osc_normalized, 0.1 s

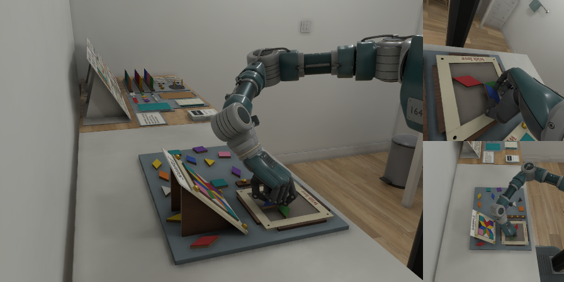R 443 -62 847, -2 -2 -100, -72 70 0, 12, tips 17 28 107, 18 65 108, 6 45 64, -10 42 58, -22 41 52. Base. Camera 812 570 1287, -30 -88 -37, -95 31 2

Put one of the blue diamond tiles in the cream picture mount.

[0.003, -0.003, -0.017, 0.000, 0.000, 0.000, 1.00, 0.000, 0.000, 0.000, 0.000, 0.000, 0.000, 0.000, 0.000, 0.000, 0.000, 0.000, 0.000, 0.000, 0.000, 0.000, 0.000, 0.000, 0.000]
